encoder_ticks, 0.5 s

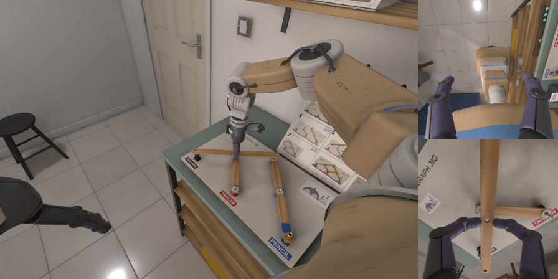R joints 91 47 -121 64 -63 13 -26, 430 -478 79, 0 0 -100, -72 69 0, 18, tips 0 -19 130, 0 15 131. L joints 127 2 -89 105 -81 36 -74, 283 48 350, -1 0 -100, 0 -100 0, 126, tips 0 75 146, 0 -74 147. Torso joints 585. Base. Head -40 42. Camera 81 -57 641, 57 -48 -67, -64 -77 0
3087,2582,675,2777,1336,2196,1755,18,0,-19,130,0,15,131,3493,2067,1031,3239,1125,2457,1208,126,0,75,146,0,-74,147,585,0,0,2048,1592,2527

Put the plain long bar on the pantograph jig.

3043,2544,659,2673,1370,2236,1714,3,0,-15,128,0,8,127,3493,2067,1032,3240,1125,2457,1209,126,0,75,146,0,-74,147,585,0,0,2048,1593,2527
